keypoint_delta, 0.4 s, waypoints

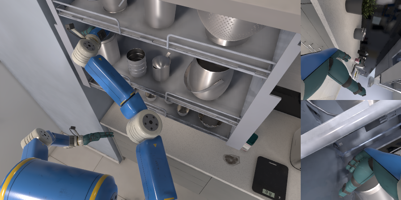R -252 526 752, -48 33 81, 85 -6 52, 51, tips 8 -12 122, 21 54 125, 4 55 125. L -321 1116 525, 82 -51 -25, -56 -66 -49, 96, tips 15 13 123, 22 -106 124, 4 -107 125. Base. Camera 1264, -4 82 57, 100 4 0

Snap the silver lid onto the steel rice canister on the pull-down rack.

R500503501505502502497503497t500500500i500500500m500496500 L500500500500501501500501501t500500500i500500500m500499500 B500500500
